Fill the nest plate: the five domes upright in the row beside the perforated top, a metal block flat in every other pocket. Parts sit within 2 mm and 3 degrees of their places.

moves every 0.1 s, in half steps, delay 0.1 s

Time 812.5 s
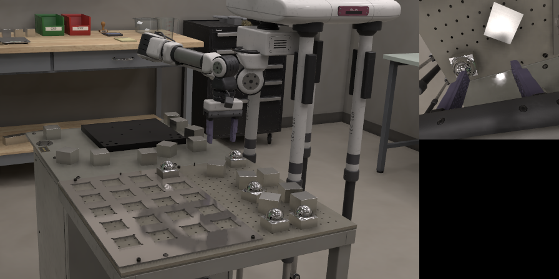C517 R521633692500600499407499464066e457570756

R553526530
R530526517
R513518507
hold
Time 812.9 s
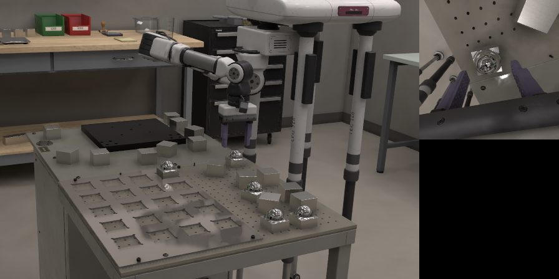C517 R528638697500600500406500465066e458570752

hold
R500500500
R500504500
R502516502498502500500
R502530502498506500500
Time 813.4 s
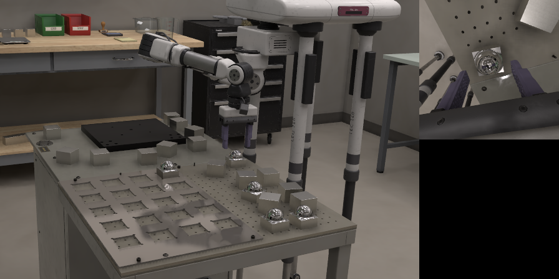C517 R528640697500600499406500466066e457570752

R502544502
R502552500
R502544500
R500528500500500500475
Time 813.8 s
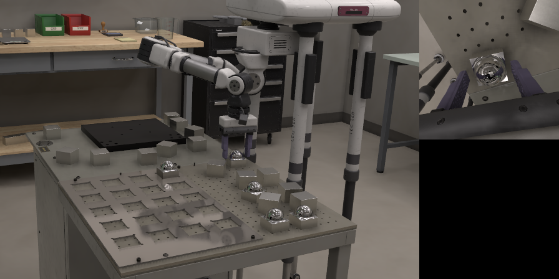C517 R529649697500600500405500468066e457574750

R500514500
R500508500
R500504500
hold
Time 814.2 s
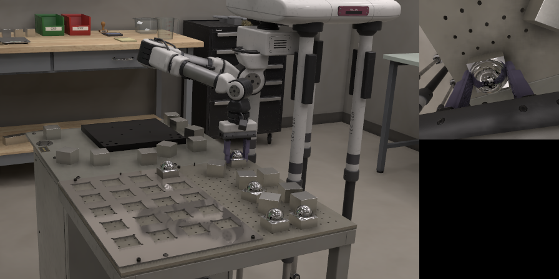C517 R529650697500600500405500468051e457575750

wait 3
R496484498
R493462491
R480442478500498502500
R466436462502496504500
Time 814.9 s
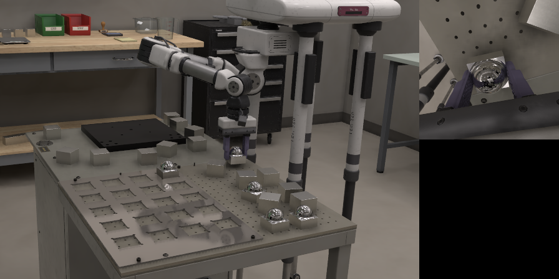C517 R526642694500600499406499467051e457572751

R450444442502496504500
R439456427504496504500
R434472421504496504500
R432484418501494506500e508510467
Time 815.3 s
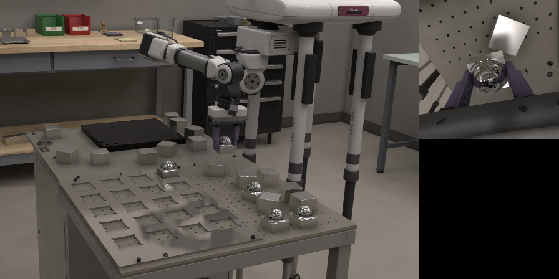C517 R515634681497600501407498464051e459569749

R431494416501494506500
R431498416502494504500
R431504416502496504500
R433510416501496506500
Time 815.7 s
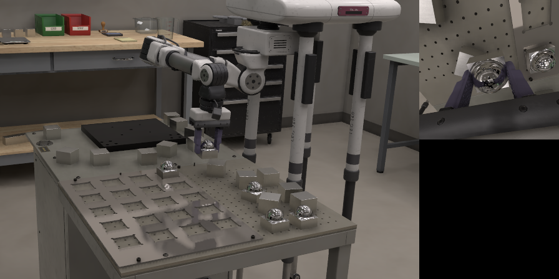C517 R501634664494600502408496460051e461572741

R432520418501494506500
R436528423501494506500
R450540438500496504500
R466544456500496504500
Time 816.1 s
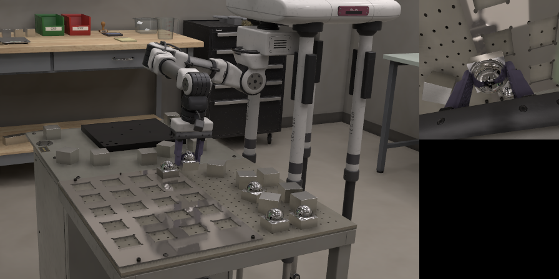C517 R488639648491600503410493457051e464577731

R482538476
R493526491
R500514498
hold
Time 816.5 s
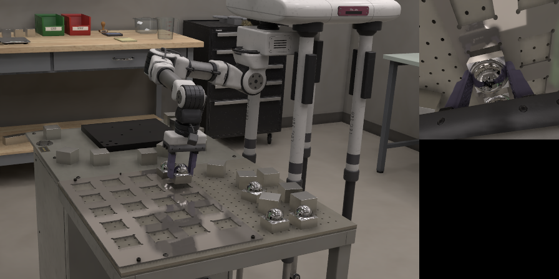C517 R486645645490599503411492456050e465580729

hold
R500498500
hold
R498504498498500500500
R498508496
R498512498498500500500
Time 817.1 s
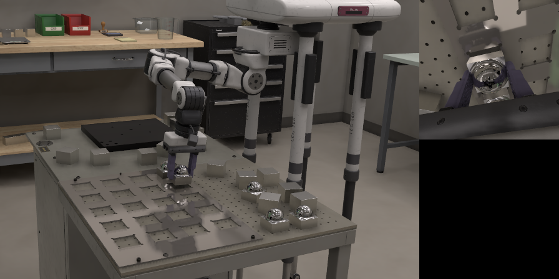C517 R486646645490599502411492456050e464581729

R502510498
R506508499
R510504497498500496500
R506504499495500487500
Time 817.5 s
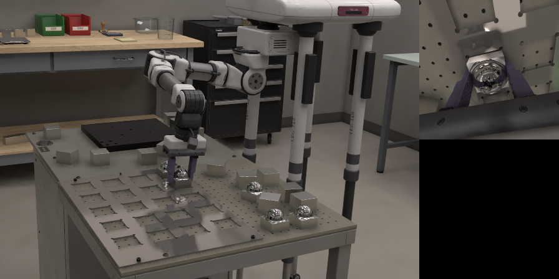C517 R486648644490599501411492456050e464582729

R500508500492500479516
hold
R500502498497500494500
hold
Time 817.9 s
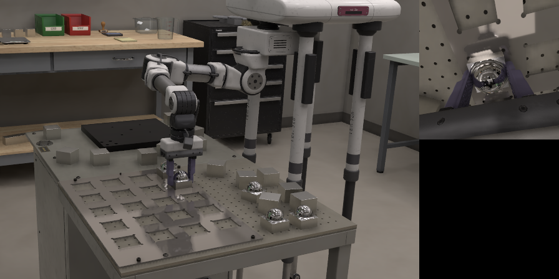C517 R487649644500600498410499456064e462585732

hold
hold
R500500502
hold
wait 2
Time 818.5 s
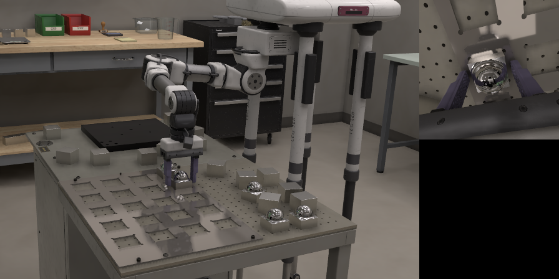C517 R486649644500600497410499456067e462585732

R500480500
R500458500500498500500
R500434500500496500500
R504428500502490500500
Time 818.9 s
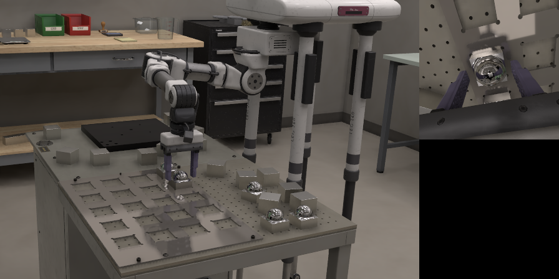C517 R487641644500600497411499455067e462581733

R518434504502478500500
R537452508500466500500
R553474510500462500500
R561490513500462500500
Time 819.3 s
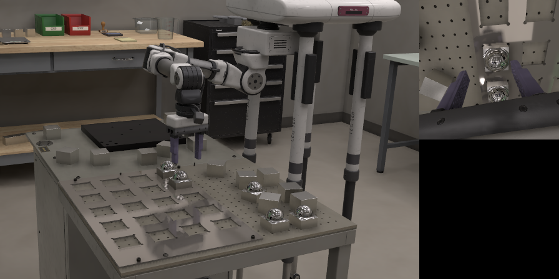C517 R495631646500600498424499435067e464576732

R563498513502460500500
R565500513502460500500
R565500513500460500500
R565500513500460500500
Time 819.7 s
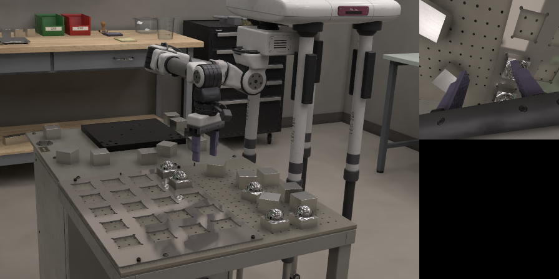C517 R508631649500600498445499416067e465576730

R563500513500462500500
R565500513500462500500
R565500513500460500500
R565500513502460500500
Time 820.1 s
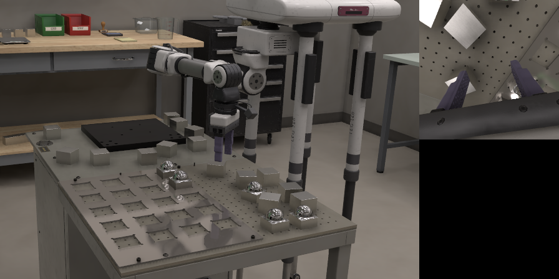C517 R522631652500600498471499404067e467576726

R563502513502462500500
R565504513500462500500
R565504513500460500500
R565506513500460500500
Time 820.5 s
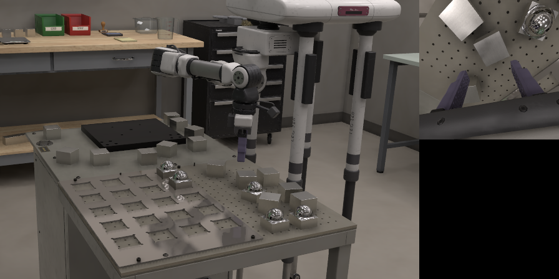C517 R535632655500600499499499400067e471577720

R563510513502462500500
R561512513502462500500
R553516512500466500500e521520470
R543518509500470500500e517520476
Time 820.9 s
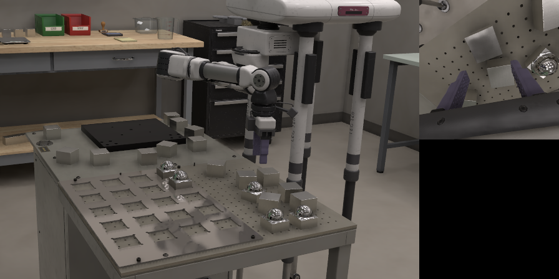C517 R547635657500600499524499403067e476579714

R528520505500480500500
R516520504500488500500
R506512503500494500500
hold
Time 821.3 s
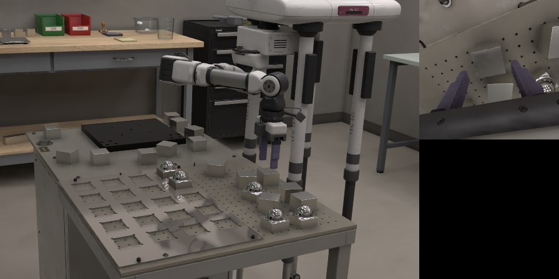C517 R550638658499600500533500405067e477581712

hold
R502512500500502498500
R504526500
R504540500
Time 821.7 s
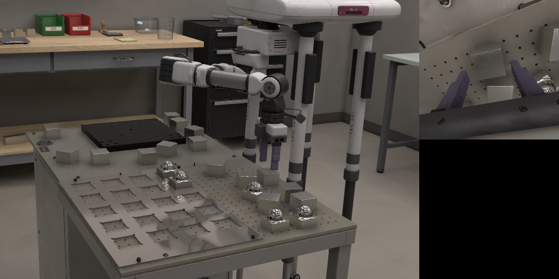C517 R550640658500600500532500405067e477583712

R502546500
R500538500
R500524500498500500475
R500512500
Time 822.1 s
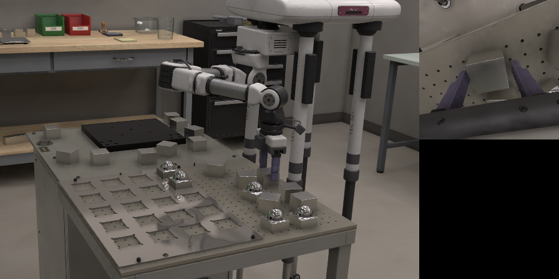C517 R550648658500600499532499405067e477586711

R500508500
hold
hold
hold
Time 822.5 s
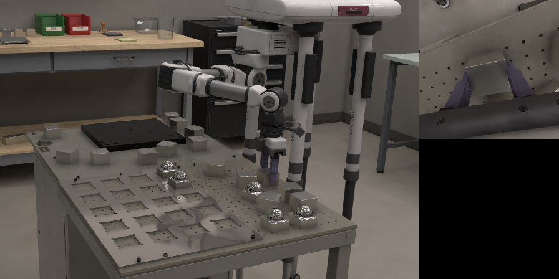C517 R550648658500600499532499405051e477587711

hold
R500480500
R498458500500502500500
R490432499500510500500
R476422499500518502500
R448432498500528502500
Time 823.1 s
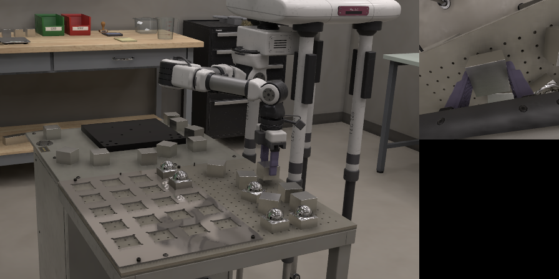C517 R549639658500600499527499404051e476581713

R424454498500536502500
R408478498500540502500
R404490498498540504500
R401496499498540504500
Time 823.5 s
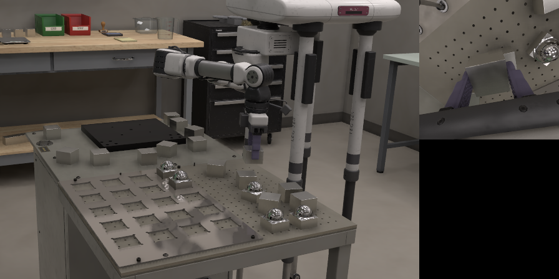C517 R531631657498600499499499400051e469577723

R401498499500540504500
R401500499500540504500
R402498497500540504500
R402498497498540504500
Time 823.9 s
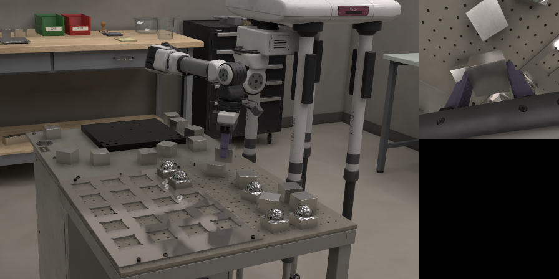C517 R513631657496600499474498403051e463576733

R401498499498540504500
R401498499500538502500
R401498499500538502500
R403498500500540504500
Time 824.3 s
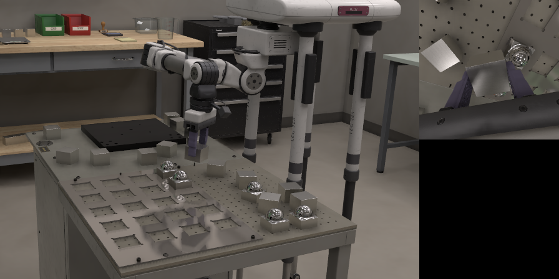C517 R490631656494600500445496416051e460575740

R403498500500540504500
R404498498498540504500
R404502498498540504500
R405516500500540504500
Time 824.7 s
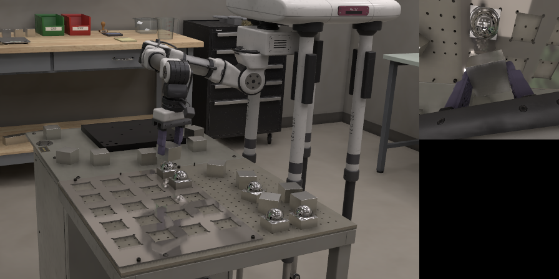C517 R470631656491600501424494436051e458575744

R416530499500538504500
R444546500500532502500
R474552499498522502500
R494544499500512502500
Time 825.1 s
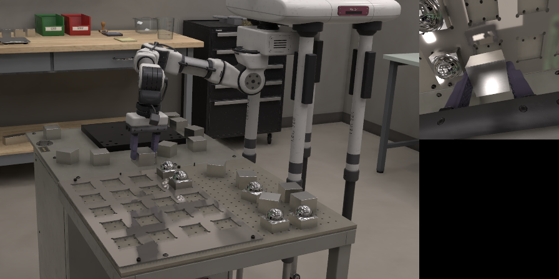C517 R457639656491600503411493455051e457579744

R500528500
R502512500
hold
hold
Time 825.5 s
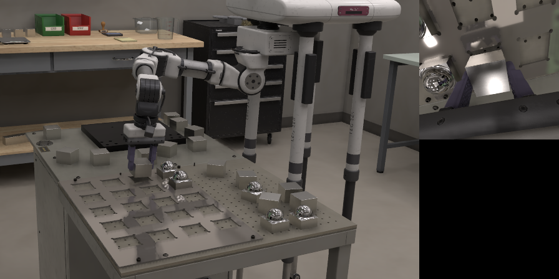C517 R457643656490599503410492457051e457581744

hold
R500504500498498502500
R498510498
R498514498
R500512498
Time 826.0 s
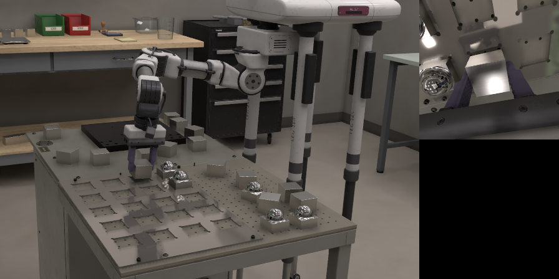C517 R457645656489599502411491456051e457582744

R506506499
R508502499498500496500
R504504498495500487500
R500508500494500481515
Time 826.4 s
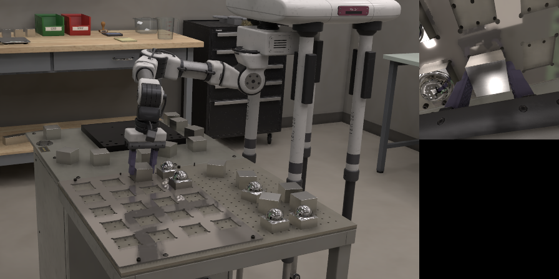C517 R457647655491600501411492456051e456584745

R500508500496498485500
hold
R502498500498500498500
hold
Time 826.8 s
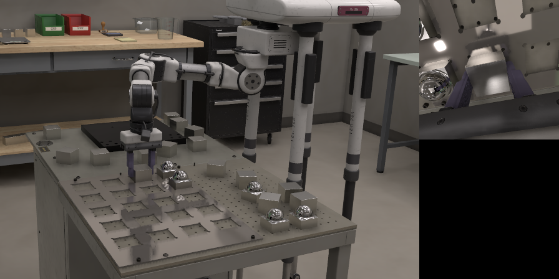C517 R457647655499600498410499455066e456586746

hold
R500502500
hold
hold
hold
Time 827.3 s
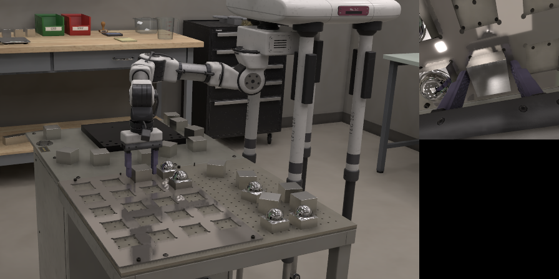C517 R457648655500600498410499456066e455586746

R500480500
R496458502500498500500
R485436508500492500500
R470432517500484500500
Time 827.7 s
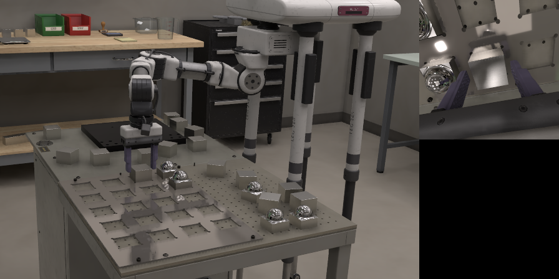C517 R456638656500600498412499452066e456583747

R444448532502476500500
R421470546502470500500
R408488554500468500500
R405496556500468500500
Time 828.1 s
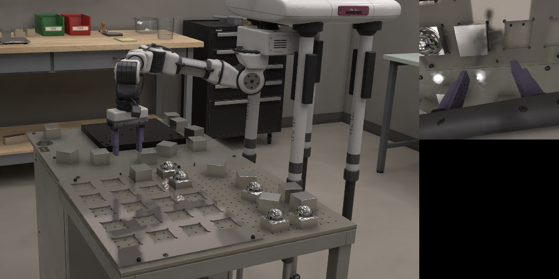C517 R442633664499600499422499437066e454580754

R405500556500468500500
R406502554500468500500
R406502554500466500500
R408504554502466500500
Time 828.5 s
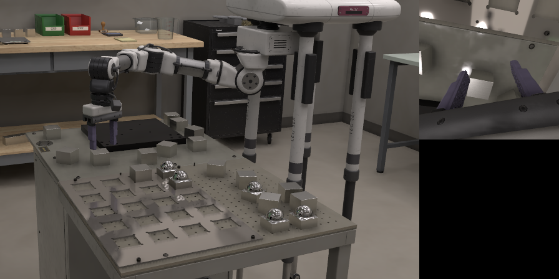C517 R420632677500600498442499419066e453582761

R408506554502466500500
R410508555500468500500
R418512550500472500500
R431516539500476500500
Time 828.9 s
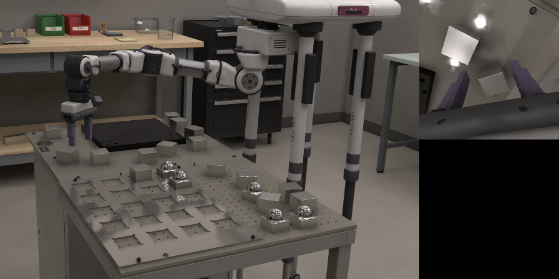C517 R404634686500600499458499409066e452584763

R453518525502482500500
R472516515502488500500
R489510507
hold
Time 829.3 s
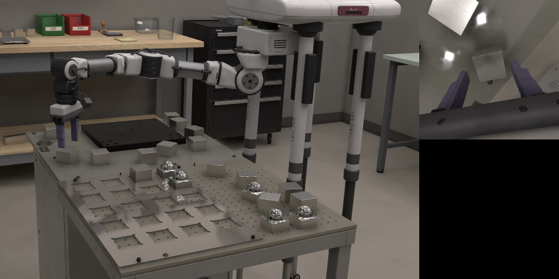C517 R396637690500600500467500406066e452586761

R500502500
hold
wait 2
R498510498498500502500
R498524498498502500500
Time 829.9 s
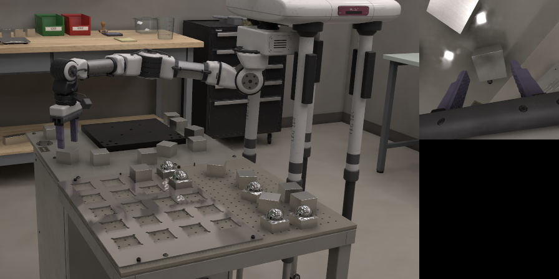C517 R396637690500600500467500406066e452586761

R498538500498502500500
R498542500
R498534500
R500522500500500500476
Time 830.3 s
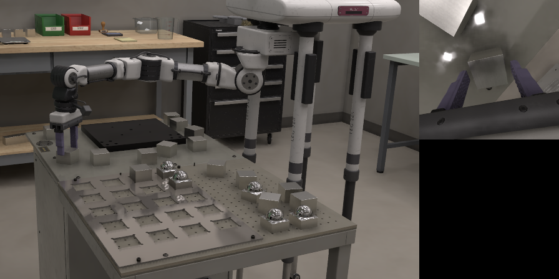C517 R396645690500600498466498406066e451590762

R500512500
R500508500
hold
hold
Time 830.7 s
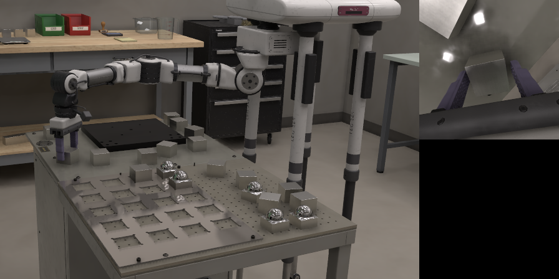C517 R396647690500600498466498406064e451591762

hold
hold
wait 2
R504478496
R509456491500504500500
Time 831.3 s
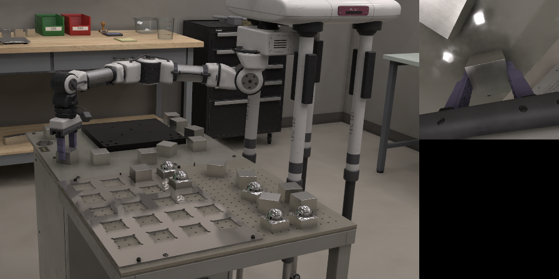C517 R396647690500600499466499406051e451591762

R523436476500514502500
R539432460500526504500
R555442438501532506500
R568456425501536506500
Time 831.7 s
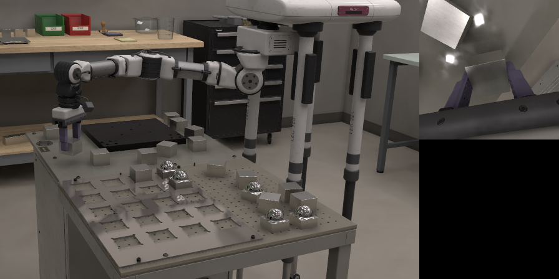C517 R402635684498600498455497411051e453584759

R577474418501538506500
R579488416499538506500
R582498414500538504500
R581504416500538504500
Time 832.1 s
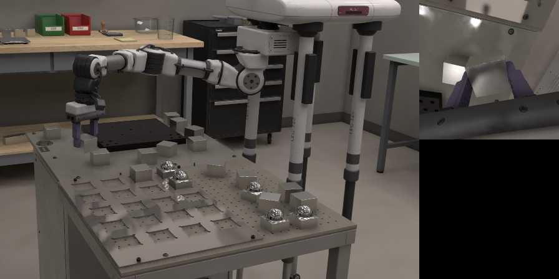C517 R418631667494600500433496426051e456581749

R579516418499538506500
R575526422499536506500e523514438
R559538438500532504500e520522448
R541544456500526504500e514524461
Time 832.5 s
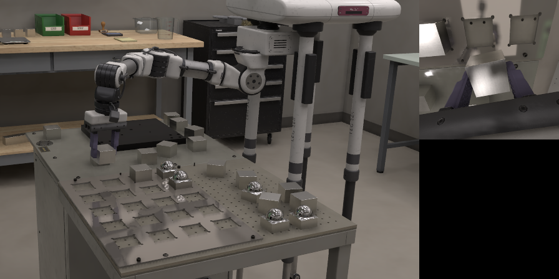C517 R434635650491600501416493446051e460583736

R520538478500516504500
R509526491500508502500
R502512500
hold
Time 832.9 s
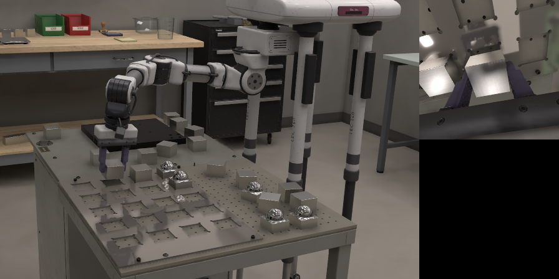C517 R438642646490599502411492456051e461586733

R500498500
hold
R500500500
R498506500498500500500
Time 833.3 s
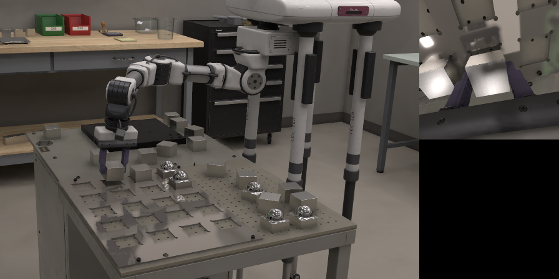C517 R438643646490599502411492455051e461586733

R498512500
R498514498498502500500
R500514498
R504508496
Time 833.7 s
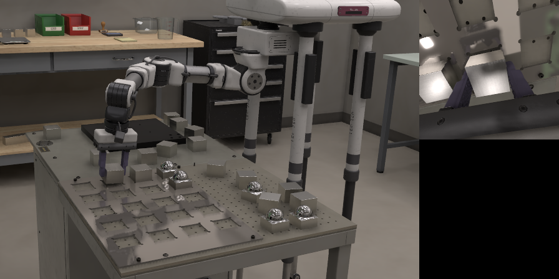C517 R437646646490599501410491456051e461588734

R508504497498500498500
R506502499495500487500
R502508500492498479515
R500506500494500483500
